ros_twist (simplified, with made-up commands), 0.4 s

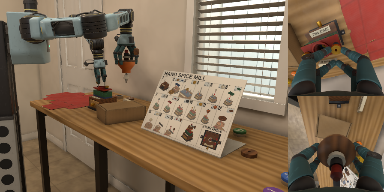R 490 -157 301, 0 0 -100, 92 39 0, 76, tips 18 -45 131, 19 47 131, -19 47 131, -19 -45 131. L 408 133 164, 8 0 -100, -4 100 0, 18, tips 18 17 130, 19 -17 131, -19 -6 127, -19 6 127. Base. Camera 158 -1412 406, 32 92 -21, 95 -32 1

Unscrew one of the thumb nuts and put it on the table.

right_twist: {linear: {x: 0.000, y: 0.000, z: 0.000}, angular: {x: 0.00, y: 0.00, z: 0.00}}
right_gripper: {position: 0.061}
right_thumb: {thumb_x: 0.000, thumb_y: 0.000, thumb_z: 0.000}
right_index: {index_x: 0.000, index_y: 0.000, index_z: 0.000}
right_middle: {middle_x: 0.000, middle_y: 0.000, middle_z: 0.000}
right_ring: {ring_x: 0.000, ring_y: 0.000, ring_z: 0.000}
left_twist: {linear: {x: -0.109, y: -0.047, z: 0.022}, angular: {x: 0.09, y: 0.09, z: -1.30}}
left_gripper: {position: 0.003}
left_thumb: {thumb_x: 0.000, thumb_y: 0.000, thumb_z: 0.000}
left_index: {index_x: 0.000, index_y: 0.000, index_z: 0.000}
left_middle: {middle_x: 0.000, middle_y: 0.000, middle_z: 0.000}
left_ring: {ring_x: 0.000, ring_y: 0.000, ring_z: 0.000}
cmd_vel: {linear: {x: 0.000, y: 0.000}, angular: {z: 0.000}}
